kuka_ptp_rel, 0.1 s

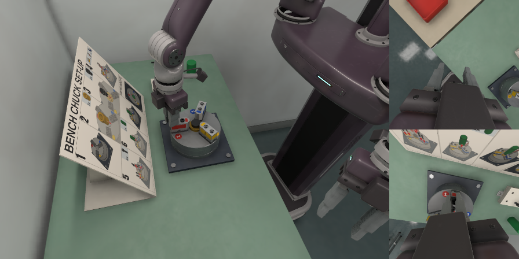R joints -16 46 25 70 1 38 1, 515 -57 128, 0 1 -100, 24 -97 -1, 12. L joints 30 2 33 128 -14 -3 13, 337 348 229, 31 17 -94, 49 -87 1, 48. Torso joints 813. Base. Camera 633 372 624, -26 -58 -77, -93 37 4

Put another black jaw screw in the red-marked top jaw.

R: PTP_REL {A1 0.11, A2 -0.16, A3 0.12, A4 0.21, A5 0.02, A6 -0.18, A7 12.63}
R: GRIP(0.0)
L: PTP_REL {A1 0.01, A2 0.06, A3 -0.04, A4 -0.02, A5 -0.02, A6 0.01, A7 0.02}
